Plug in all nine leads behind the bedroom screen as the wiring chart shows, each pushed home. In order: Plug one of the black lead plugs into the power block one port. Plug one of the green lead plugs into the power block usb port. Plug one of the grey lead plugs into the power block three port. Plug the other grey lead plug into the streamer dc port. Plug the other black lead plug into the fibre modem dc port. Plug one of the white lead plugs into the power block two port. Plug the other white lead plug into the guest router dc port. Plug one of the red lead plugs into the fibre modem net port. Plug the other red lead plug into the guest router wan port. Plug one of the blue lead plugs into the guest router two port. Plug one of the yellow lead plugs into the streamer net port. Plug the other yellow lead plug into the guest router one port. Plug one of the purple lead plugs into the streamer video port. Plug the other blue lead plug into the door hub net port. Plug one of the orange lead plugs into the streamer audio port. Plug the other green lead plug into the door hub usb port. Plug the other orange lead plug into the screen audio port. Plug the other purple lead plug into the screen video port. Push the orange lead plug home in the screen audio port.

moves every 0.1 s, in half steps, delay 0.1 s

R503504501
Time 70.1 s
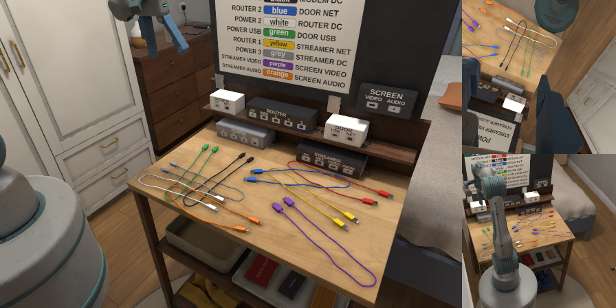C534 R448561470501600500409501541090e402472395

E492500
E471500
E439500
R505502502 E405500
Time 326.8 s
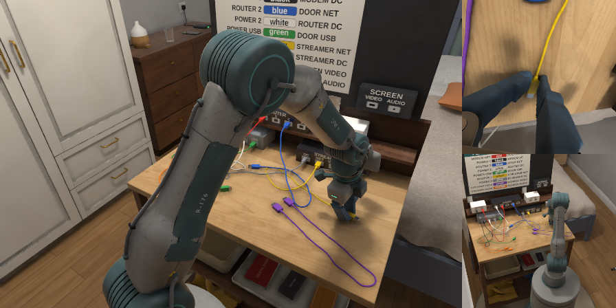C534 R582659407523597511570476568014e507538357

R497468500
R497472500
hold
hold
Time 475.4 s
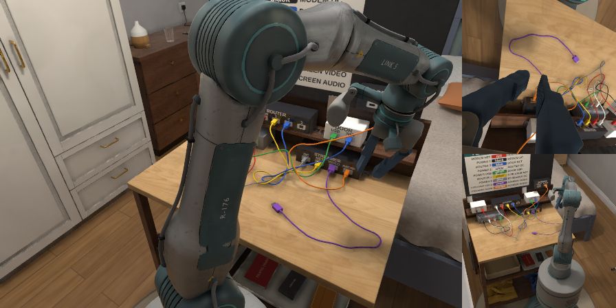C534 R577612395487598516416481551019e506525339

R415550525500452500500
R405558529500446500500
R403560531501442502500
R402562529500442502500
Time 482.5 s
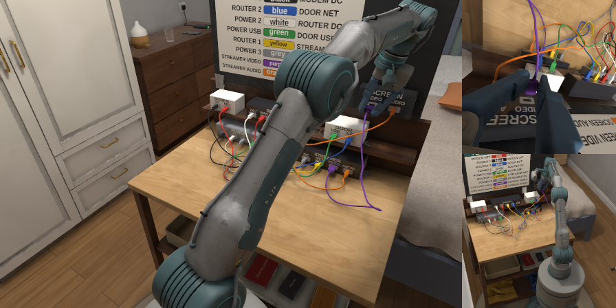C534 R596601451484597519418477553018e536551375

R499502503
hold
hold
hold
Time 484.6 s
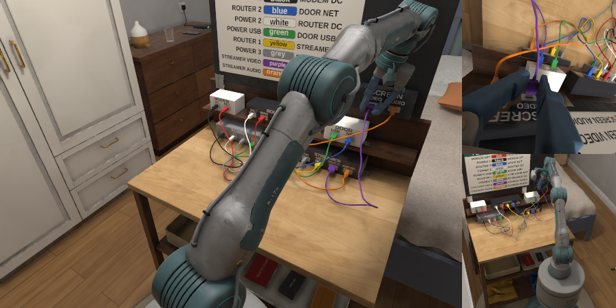C534 R597601453484597519419476554018e538554376

R500502507
R503502508
R504502509
R505502511
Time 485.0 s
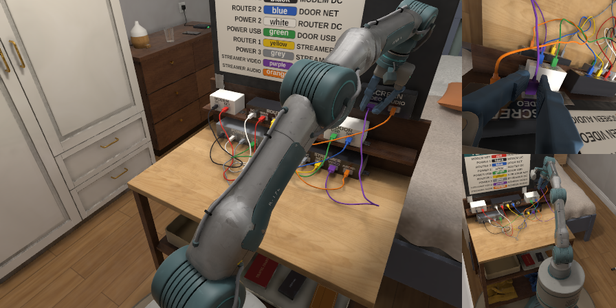C534 R598601454484597518419476554018e540556378

R506502513
hold
R501502504
R498502501
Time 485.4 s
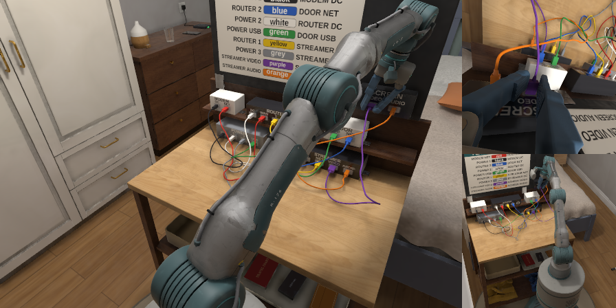C534 R599601455484597518419476554018e541560380

R495502496
hold
hold
hold
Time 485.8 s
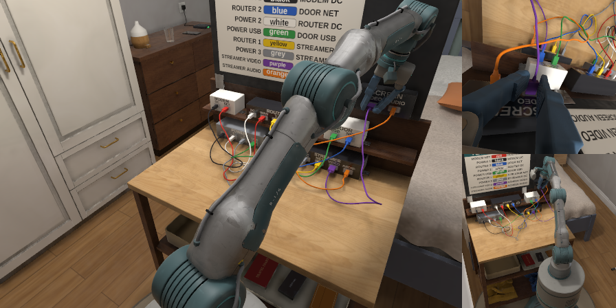C534 R599601455484597519419476554018e540557379

hold
hold
hold
R495502496499500498510
R495502496499500498508
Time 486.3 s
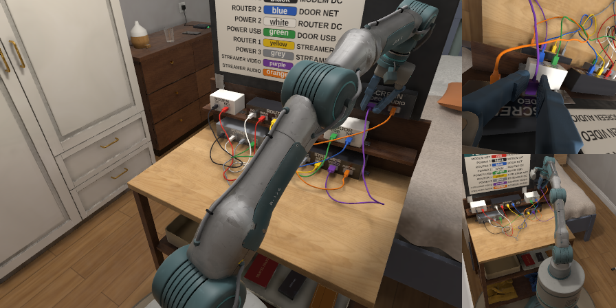C534 R599601455484597519419476554018e540557379

R495502496500500500500
hold
hold
hold
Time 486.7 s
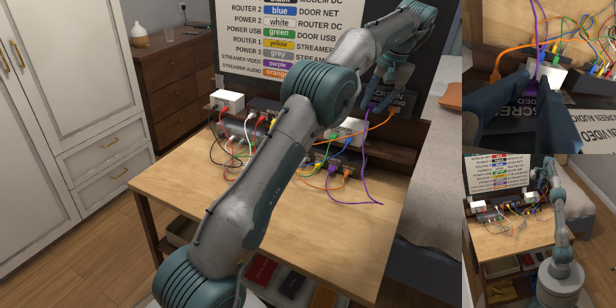C534 R599601455485597519419477554019e540557378

hold
R496484491502500499500
R496460481502500496500
R482438459505500494500
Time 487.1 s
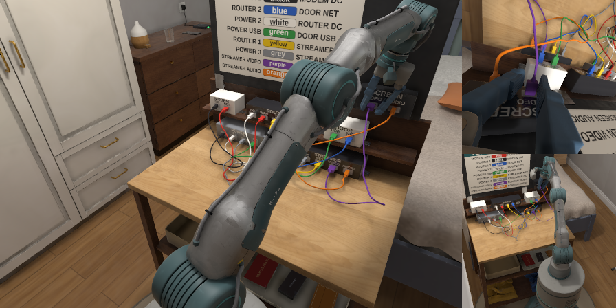C534 R598601454485597519419477554026e540556378

R462432439507500493523
R438436428509498492500
R422446430508498490500
R409462441506500491500
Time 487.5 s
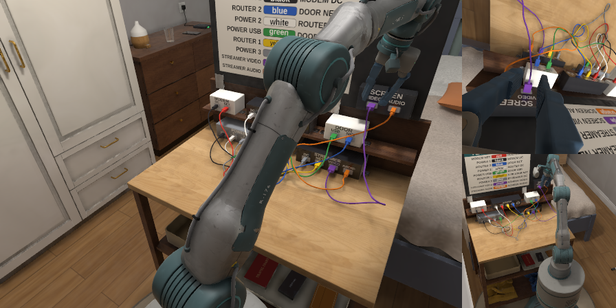C534 R592587443489597524418478552038e529541366

R399474448506500491500
R398482456506500491500
R400486459505500494500
R415490468504500495500
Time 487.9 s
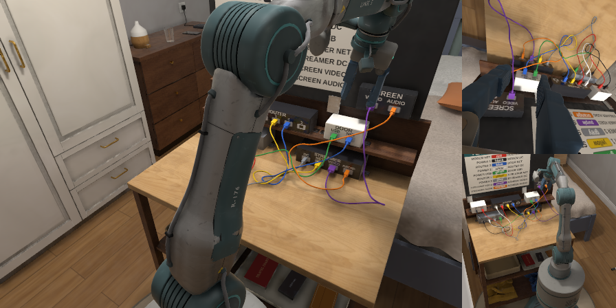C534 R573581433496596529416481551049e507527348

R438494477503500498500
R464498486502498499500
hold
R496502498500500500500
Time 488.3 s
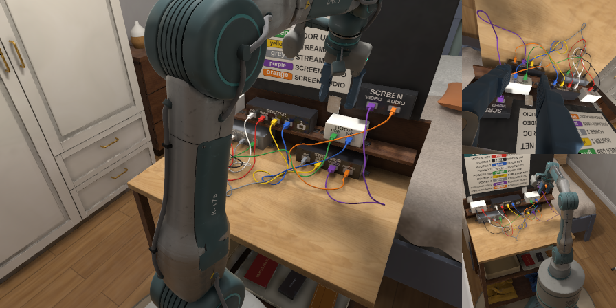C534 R559579428499595532416482551049e495523338

hold
R498500497500500500472
R514504503
R540512509503500501500
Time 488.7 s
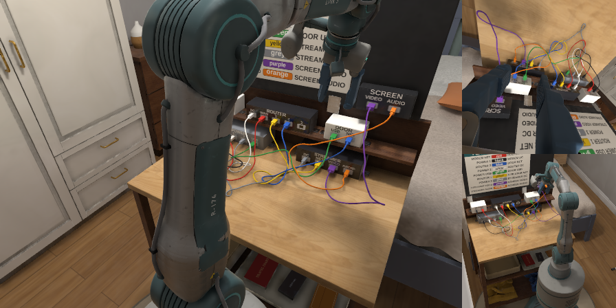C534 R559579428499595531416482550049e495523338

R568522519504500499500
R590528524507500500500
R603530527509500499500
R607532529509500499500
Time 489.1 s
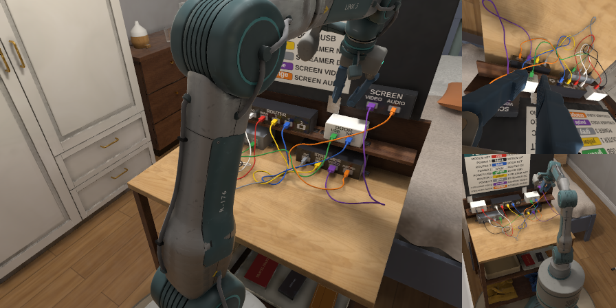C534 R572583431498594534415481550021e504525345

R604530529508498497500
R604530528508498497500
R600528527508500497500
R590528527508500497500
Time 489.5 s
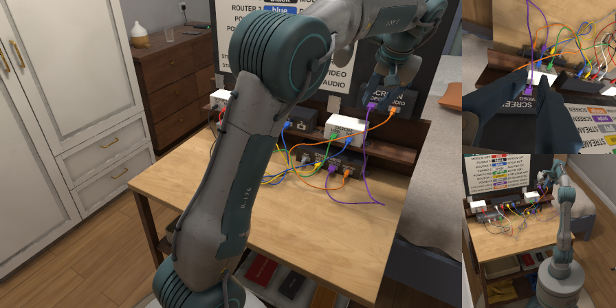C534 R594589437498592538415478548021e520533354

R567522520
R539512512503500498500
R518504505
R508502502
